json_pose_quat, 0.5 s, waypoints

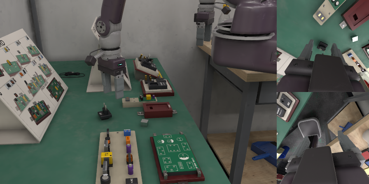R 294 -306 191, 0 0 -100, 0 -100 0, 94. L 456 148 82, -1 -1 -100, -95 32 1, 60. Base. Camera -36 801 422, 47 -79 -39, -86 -51 -1
{"right": {"position": [0.294, -0.306, 0.191], "rotation": [0.002, -1.000, 0.000, 0.001], "gripper": 0.094}, "left": {"position": [0.456, 0.148, 0.082], "rotation": [0.007, 0.585, -0.811, 0.000], "gripper": 0.060}, "base": [0.000, 0.000, 0.000]}

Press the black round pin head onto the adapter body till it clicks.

{"left": {"position": [0.461, 0.198, 0.072], "rotation": [0.004, 0.451, -0.893, -0.003]}, "base": [0.000, 0.000, -0.001]}
